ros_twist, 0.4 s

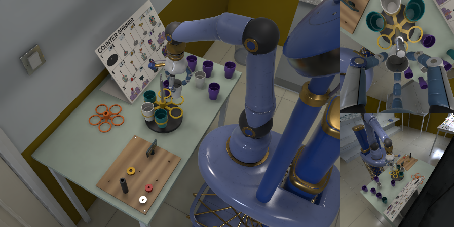R 408 -65 214, 1 -1 -100, 20 -98 1, 46, tips 0 -31 146, 27 15 146, -27 16 146. Base. Camera -34 688 1156, 32 -52 -79, -86 -50 -2

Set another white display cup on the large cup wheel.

twist: {linear: {x: -0.044, y: 0.092, z: -0.094}, angular: {x: 0.00, y: 0.00, z: -0.35}}
gripper: {position: 0.031}
thumb: {thumb_x: 0.000, thumb_y: 0.000, thumb_z: 0.000}
index: {index_x: 0.000, index_y: 0.000, index_z: 0.000}
middle: {middle_x: 0.000, middle_y: 0.000, middle_z: 0.000}
cmd_vel: {linear: {x: 0.000, y: 0.000}, angular: {z: 0.000}}
